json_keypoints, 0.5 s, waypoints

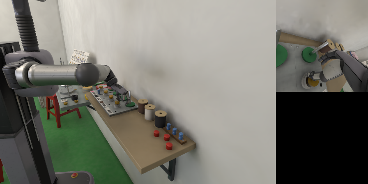R 465 35 47, 0 1 -100, 89 -46 0, 42, tips 26 8 104, 20 63 106, 6 62 105, -8 34 55. Base. Camera 491 -835 462, 7 92 -38, 100 -7 -1
{"arm": {"points": [464.5, 34.6, 166.9, 436.9, 49.4, 46.9, 492.4, 21.1, 46.9], "thumb": [25.8, 7.7, 104.3], "index": [20.3, 62.9, 105.8], "middle": [5.7, 62.4, 105.1], "ring": [-8.2, 33.6, 55.1]}, "base": [0.0, 0.0, 0.000]}

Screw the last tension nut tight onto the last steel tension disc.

{"arm": {"points": [434.0, 29.3, 165.7, 413.3, 39.9, 45.7, 455.0, 18.8, 45.7], "thumb": [8.8, 22.4, 102.8], "index": [20.3, 62.8, 105.8], "middle": [5.7, 62.5, 105.0], "ring": [-8.2, 33.9, 55.0]}, "base": [0.3, -0.1, -0.001]}
